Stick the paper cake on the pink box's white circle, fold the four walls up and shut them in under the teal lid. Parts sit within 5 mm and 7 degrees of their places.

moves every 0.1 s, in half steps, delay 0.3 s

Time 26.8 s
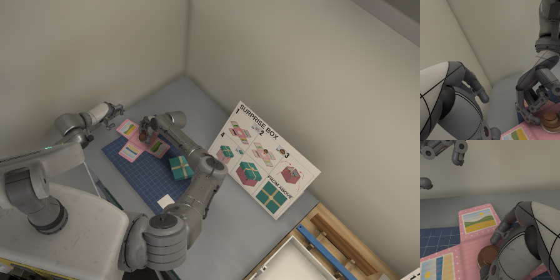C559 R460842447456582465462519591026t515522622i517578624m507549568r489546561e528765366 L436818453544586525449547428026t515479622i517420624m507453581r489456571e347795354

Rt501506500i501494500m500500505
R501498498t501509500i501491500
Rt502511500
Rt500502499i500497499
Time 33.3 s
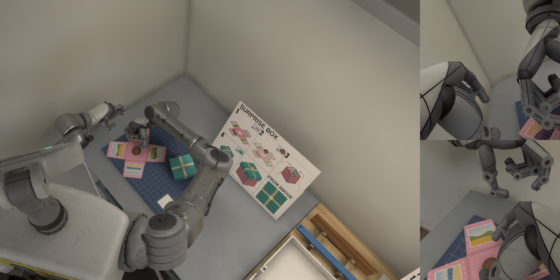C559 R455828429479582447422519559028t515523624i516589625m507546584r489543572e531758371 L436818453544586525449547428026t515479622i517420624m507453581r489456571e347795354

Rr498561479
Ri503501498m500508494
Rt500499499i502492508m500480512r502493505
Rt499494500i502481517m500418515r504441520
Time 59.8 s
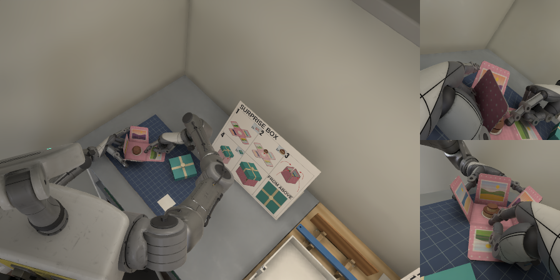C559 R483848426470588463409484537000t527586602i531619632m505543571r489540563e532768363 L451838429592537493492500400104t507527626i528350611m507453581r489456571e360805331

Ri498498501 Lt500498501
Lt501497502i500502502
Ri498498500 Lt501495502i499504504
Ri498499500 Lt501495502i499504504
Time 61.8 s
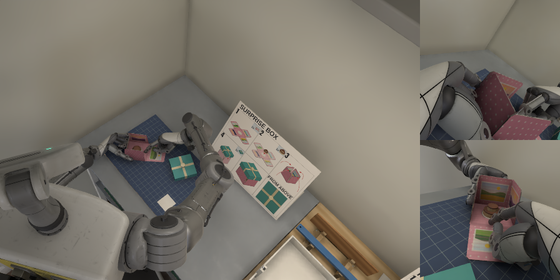C559 R483848426470588463409484537000t527586602i531619631m505543571r489540563e532768363 L452838431592538494493500400061t510501635i518395636m507453574r489456565e361805333

R543432493i500500499 Lt491483501i500515502m500499497r500499498
R547428495i501502499 Lt491482501i500515502
R536440495 Lt491483501i500515502m500499498r500499498
R519460496500500500500 Lt491484501
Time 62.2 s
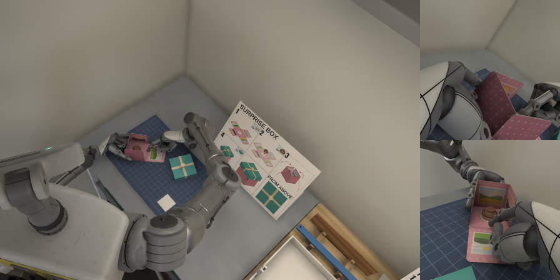C559 R486841426471588463409487540000t527586602i529616632m505543571r489540563e538766360 L452838431593537493493500400060t510501635i519397636m507453571r489455563e361805333

R507482498i501501500 Lt491485501
Lt491484501
Lt491484501r500499500
R499498497 Lt491484501
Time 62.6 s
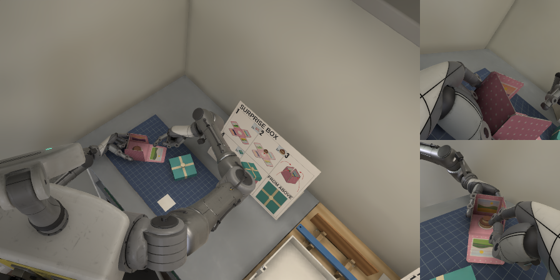C559 R493831425471589464409487540000t527586602i531618631m505543571r489540563e549761356 L452838431592537493493499400060t510501635i519397636m507452568r489454560e361805333

Lt491484501
Lt491484501
Rt498491510i497499500 Lt491484501
Rt492468527i492497502m501501501r500501502 Lt491484501
Rt487439534i489495503m501501504r500502504 Lt491484501
Rt484417522i489494503m501504508r500502506 Lt491484501
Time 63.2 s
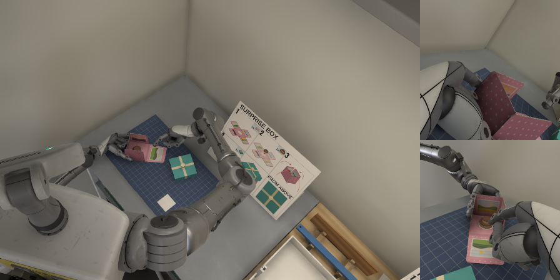C559 R493831425471588463409487540000t527585604i531619631m505543571r489540563e549761356 L452839431592537493492499400060t510501635i520397636m507452568r489453560e361805333

Rt489439507i492495501m501502507r500502506 Lt491484501
Rt494461496m500502505 Lt491484501
Rt498484496m500501503 Lt491484501
Lt491484501
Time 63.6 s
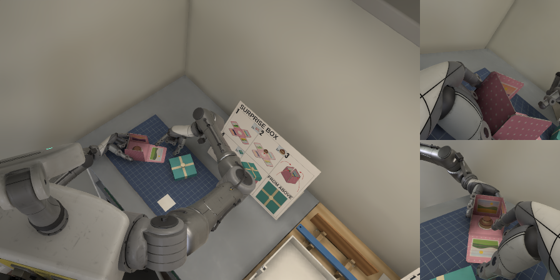C559 R493831425471588463409487540057t511506637i518612634m507546577r489543569e549761356 L452839431592537493492499400060t510501635i520397636m507452568r489453560e361805333

Lt491484501
R499494497503498499500t501506501i500492502 Lt491484501
R496486499510496497500t501510501i500488501 Lt491484501
R494482500514496497500t502512501i500486501e514488497 Lt491484501
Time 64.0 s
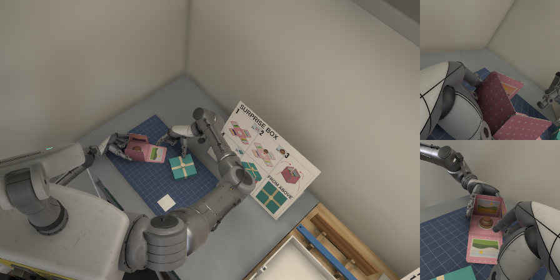C559 R493831425471588463409487540073t509491633i516612634m507547580r489543571e549761356 L452839431592537493492499400060t510501635i520397636m507452568r489453560e361805333

R489480502515494495500t502511500i500488499 Lt491484501
R484486507515494495500t502511496i500490495 Lt491484501
R479500509516494498500t502511493i500490492 Lt491484501
R480512507516494498500t502510490i500490490 Lt491484501
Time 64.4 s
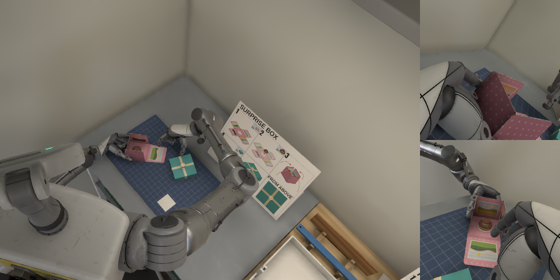C559 R492828426475592470408486535052t511503634i516597635m507547580r489543571e552759355 L452838431592537493492499400060t510501635i520397636m507452568r489453560e361804333

R483518506515496495500t502510491i500494494 Lt491484501
R486520503515496495500t501504495i500496496 Lt491484501
R487522501515494495500i500497499 Lt491484501
R487522501517494496500t500500499 Lt491484501
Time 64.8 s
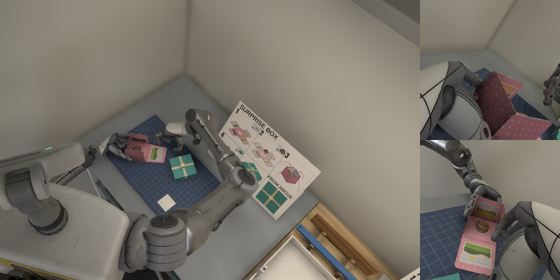C559 R489829428478595479406485530034t514516626i516584626m507547580r489543571e551760355 L452839431592537493492499400060t510501635i520397636m507452568r489453560e361804333

R487522499517494496500t500501500 Lt491484501
R490524498517494496500t500503500 Lt491484501
R490524498515494495500t500501501i501497499 Lt491484501
R493522497515494495500t500503500i501494498m500500498r500500498 Lt491484501
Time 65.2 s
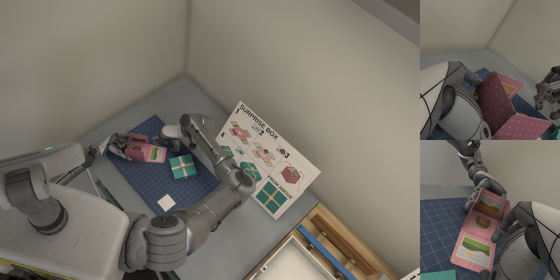C559 R486834430482598489404485525029t514518622i516581624m507547580r489543571e549763354 L452839431592537493492499400060t510501635i520397636m507452568r489453560e361804333

R494518498515496495500t500501500i500500499m500500501r500500501 Lt491484501
R493518497512496496500i499502500m500500501r500500501 Lt491484501
R488526498m500500501 Lt491484501
R485524501 Lt491484501
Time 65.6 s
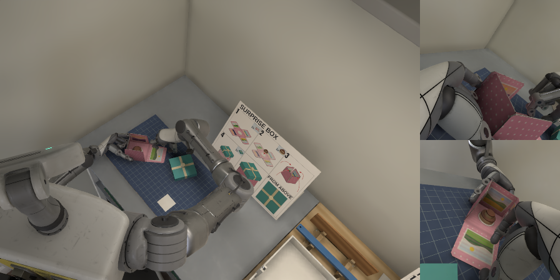C559 R485840430486599499403486519025t515521623i517577623m507547579r489543570e548766353 L452839431592537493492499400060t510501635i520397636m507452568r489453560e361804333

R480512501 Lt491484501
R483500500 Lt491484501
R487494499 Lt491484501
R492484499t501504500 Lt491484501
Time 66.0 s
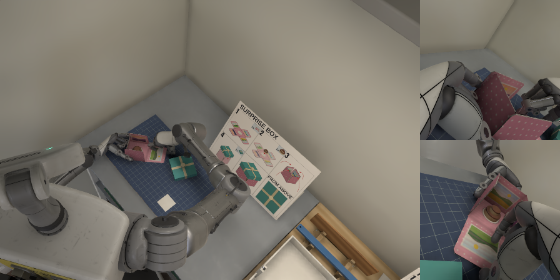C559 R482844430487599502402487517027t515520622i517580623m507547580r489543572e546768352 L452838430592537493492499400060t510501635i520397636m507452568r489453560e361804333

R492472499501500503500t501505500 Lt492484501
R489460500 Lt492484501
R483456500t501507499e512480509 Lt492484501
R477456500t501508499 Lt491484501
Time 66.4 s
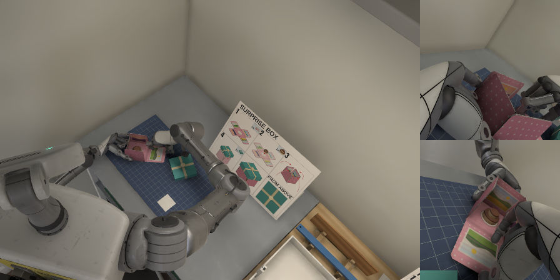C559 R481842430487599503402487517030t514517623i517580623m507547580r489543572e545768352 L452839431592538493492499400060t510501635i520397636m507452568r489453560e361804333

R472460500t502509499 Lt491484501
R485468499500500504500 Lt491484501
R517484496502502511500t502510499 Lt491484501
R539508494502504518500 Lt491484501
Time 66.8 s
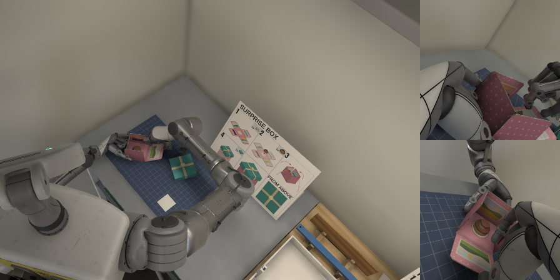C559 R478833431487599503402486517030t514517623i517580623m507547580r489543572e548765353 L452839431592538493492499400060t510501635i520397636m507452568r489453560e361804333

R539534494503504520500t500499500 Lt491484501
R524550494505504521500t499496500 Lt491484501
R510550497504504519500t499495500 Lt491484501
R494536500503502514500 Lt491484501
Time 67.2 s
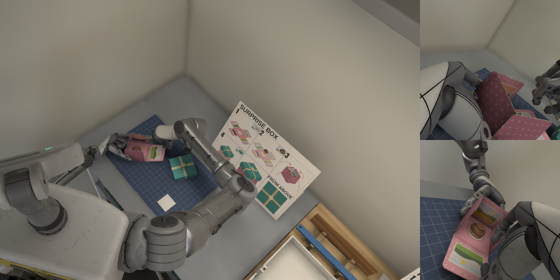C559 R482834430476597505405476519020t516527622i517580623m507547580r489543572e550767349 L452839431592537493492499400060t510501635i520397636m507452568r489453560e361804333

R478516502 Lt491484501
R475498503497502501500 Lt491484501
R480482503490504503500 Lt491484501
R484470502487506506500 Lt491484501
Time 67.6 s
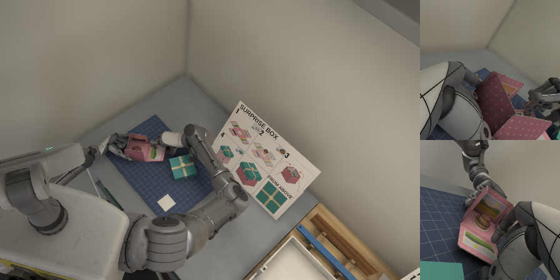C559 R481842431466594508408465519025t515522622i517580623m507547580r489543572e545773347 L452839431592538493492499400060t510501635i520397636m507452568r489453560e361804333

R483462504486506508500 Lt491484501
R476456506486506508500 Lt492484501
R467456507486506508500e498484521 Lt491484501
R461460506486506509500 Lt491484501
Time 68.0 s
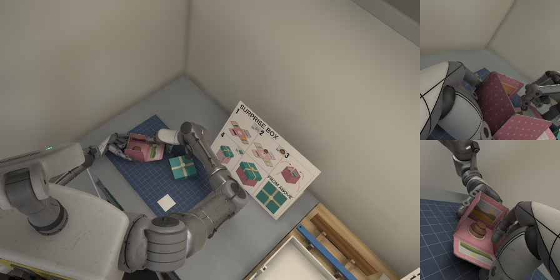C559 R477836431463593501410464526025t515522622i517580623m507547580r489543572e545772349 L452839431592537493492499400060t510501635i520397636m507452568r489453560e361804333

R454464508488506510500 Lt491484501
R452474507488506510500t500500501 Lt491484501
R461484506488504510500 Lt492484501
R486490503491504507500 Lt491484501
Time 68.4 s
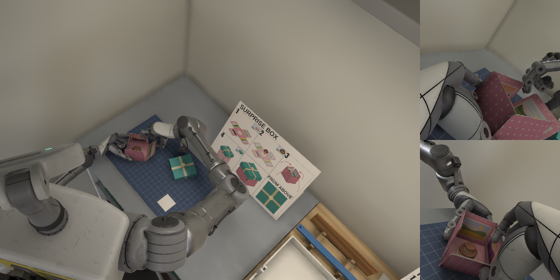C559 R468828433457590493414461534026t515521622i517580623m507547580r489543572e544769353 L452839431592537493492499400060t510501635i520397636m507452568r489453560e361805333

R525496497 Lt492484501
R553500490 Lt492484501
R562504490 Lt492484501
R548506493 Lt492484501
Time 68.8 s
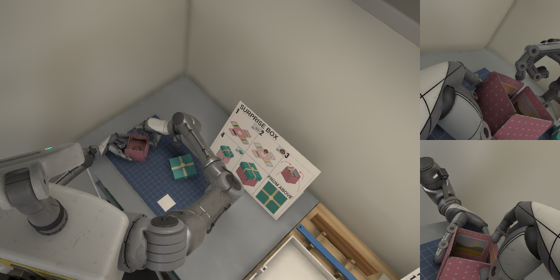C559 R466826434452587489417460539026t515521623i517580623m507547580r489543572e542770354 L452839431592537493492499400060t510501635i520397636m507452568r489453560e361805333

R523504496 Lt491484501
Lt491484501
Lt491484501
Rt500500499 Lt492484501
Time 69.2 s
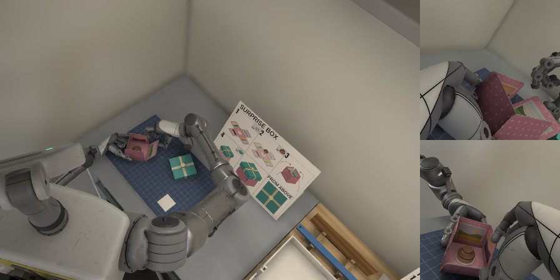C559 R475827432452587489417459539026t515521623i517580623m507547580r489543572e545770351 L452839431592538493492499400060t510501635i520397636m507452568r489453560e361805333

Lt492484501
Lt492484501
R498498499 Lt492484501
Lt492484501
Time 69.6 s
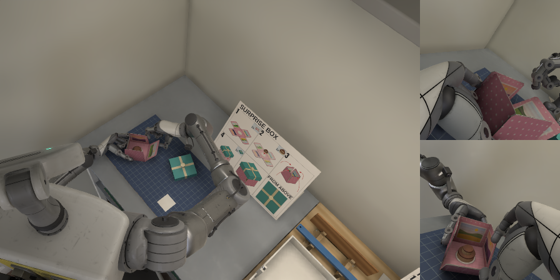C559 R475827432452587489417459539026t515521622i517580623m507547580r489543572e545770351 L452839431592537493492499400060t510501635i520397636m507452568r489453560e361805333

Lt492484501
Lt492484501
Lt491484501
R501496496498500499500 Lt491484501
R515486489491502496500e518480505 Lt492484501
R532476478482502491500 Lt492484501
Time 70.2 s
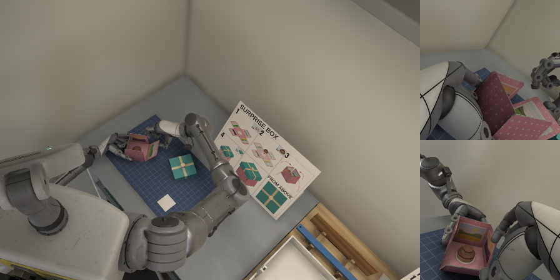C559 R475827433452587489417459539026t515521622i517580623m507547580r489543572e545770351 L452839430592537493492499400060t510501635i520397636m507452568r489453560e361805333

R553480463479502488500 Lt492484501
R565490452478502485500 Lt492484501
R574502447477502487500 Lt492484501
R574510447477502487500 Lt492484501
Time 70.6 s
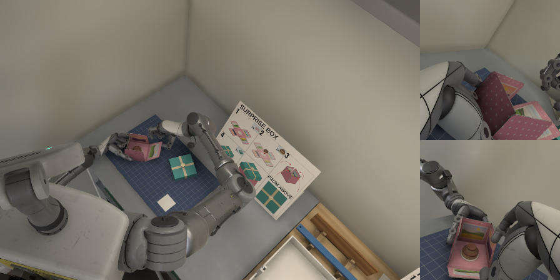C559 R480824429456588482416467543026t515521622i517580623m507547580r489543572e549766351 L452839431592537493492499400060t510501635i520397636m507452568r489453560e361804333

R571518448477502487500 Lt491484501
R565524452477502487500e523482490 Lt491484501
R550530464477502487500e509486505 Lt491484501
R532532478479500488500 Lt492484501
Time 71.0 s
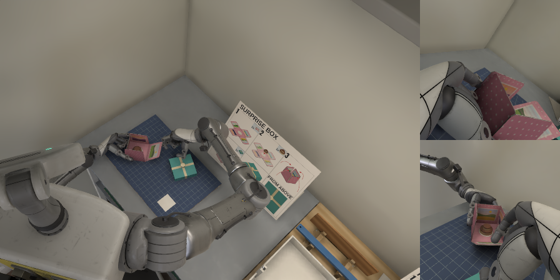C559 R496825418465588468415483549026t515521622i517580623m507547580r489543572e559761345 L452839430592537493492499400060t510501635i520397636m507452568r489453560e361804333

R514520491487500491500 Lt492484501
Lt492484501
R499498497 Lt492484501
Lt492484501
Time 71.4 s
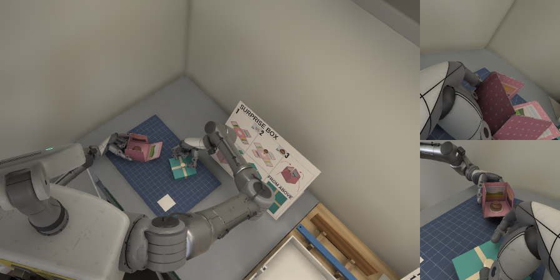C559 R507832411472584454414499552026t515521622i517580623m507547580r489543572e562758344 L452839431592538493492499400060t510501635i520397636m507452568r489453560e361804333

R498500499t500501500i500499500 Lt492484501
R498512499t501505500i501495500 Lt492484501
R496524499t501508501i501492501 Lt491484501
R497524497t502511501i501490501 Lt492484501
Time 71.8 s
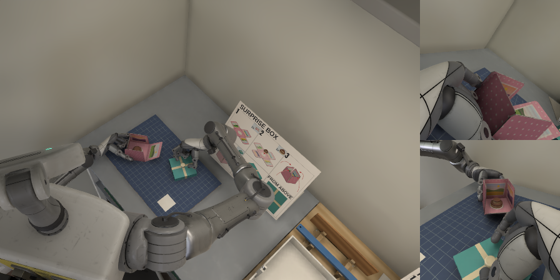C559 R507832410473585454414500552026t515521622i517580623m507547580r489543572e562758344 L452839430592538493492499400060t510501635i520397636m507452568r489453560e361804333

R498516499t502511500i501489500 Lt492484501
R498508499t502511500i501492500 Lt492484501
Rt501505500i501494500 Lt492484501
Rt500501500i500499500 Lt492484501
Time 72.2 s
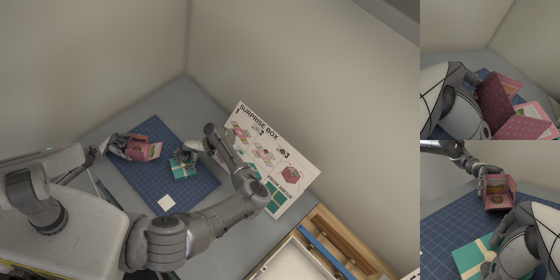C559 R507837411472585454414500552010t517532623i518569624m507547580r489543572e560760345 L452839430592538493492499400060t510501635i520397636m507452568r489453560e361804333

Rt500504498i500495497m500500499r500500499 Lt492484501
R499500497t501509496i502491495m500500497r500500497 Lt492484501
Rt501512495i502488494m500500496 Lt492484501
Rt501511496i502489495r500500497 Lt492484501
R498494499501502503500t501512496m500500497r500500497 Lt492484501
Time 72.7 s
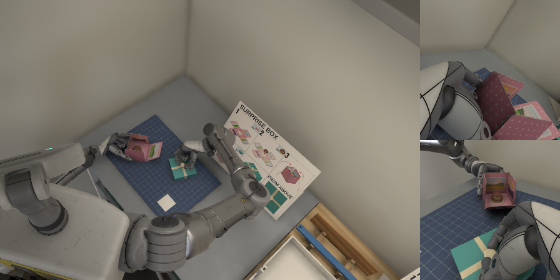C559 R506837411473585454414500552004t517536622i518565623m507547579r489543571e560761345 L452838430592538493492499400060t510501635i520397636m507452568r489453560e361804333

R497470501500510511500t501512496m500500497r500500497 Lt492484501
R495444502498518521500t501512496m500500497r500500497 Lt492484501
R483428511497524525500t501512496m500500497r500501497 Lt492484501
R464422522498524527500e514494486 Lt492484501
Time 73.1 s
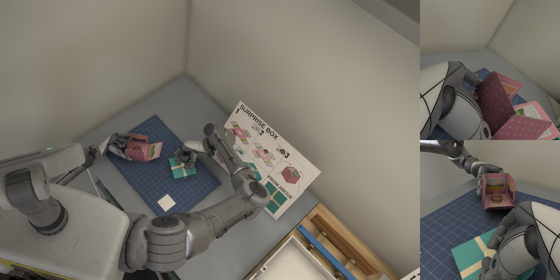C559 R506835411468584455416497554004t517536622i519565623m507547575r489543567e561760344 L452839431592537493492499400060t510501635i520397636m507452568r489453560e361804333

R445428532498524527500t501512496m500500497r500501497 Lt492484501
R432438538498524527500t501512496m500500497r500501497 Lt491484501
R424456541496524528500t501512495 Lt492484501
R423474543496524528500t501512495m500501498r500501498 Lt492484501
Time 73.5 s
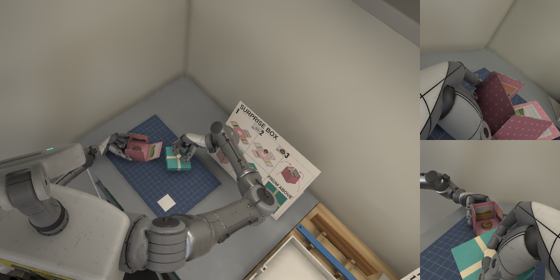C559 R498819416446575462428483568004t517536622i519565623m507547571r489544563e564759340 L452839430592538493492499400060t510501635i520397636m507452568r489453560e361805333

R437498536498524527500t501512495r500502499 Lt492484501
R456516524499522525500t501512496m500502499 Lt492484501
R477516508500516517500 Lt492484501
R491508501 Lt492484501
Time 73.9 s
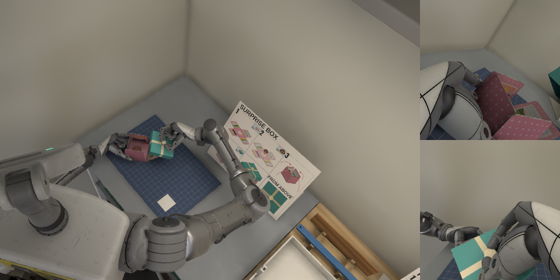C559 R483813425427562471445473579004t517536622i519565623m507548568r489546560e558767341 L452839430592537493492499400060t510501635i520397636m507452568r489453560e361805333

R498500499t501512496 Lt492484501
Rt501512495 Lt492484501
R499502497t501512495 Lt492484501
R494520498498496499500t501512495e487500517 Lt492484501
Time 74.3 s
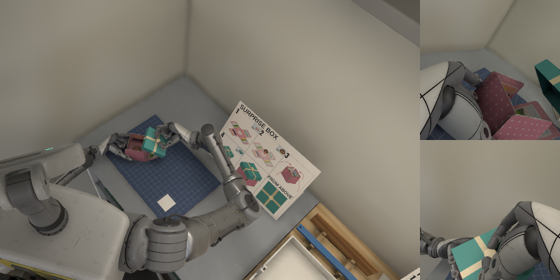C559 R479815427421556476453469583005t517536622i519565623m507549568r489547560e554771339 L452839430592538493492499400060t510501635i520397636m507452568r489453560e361805333

R487536499497494497500t501512496 Lt492484501
R475530503498496495500 Lt492484501
R464514503499498491500 Lt492484501
R463498503498500484500t501512496 Lt492484501
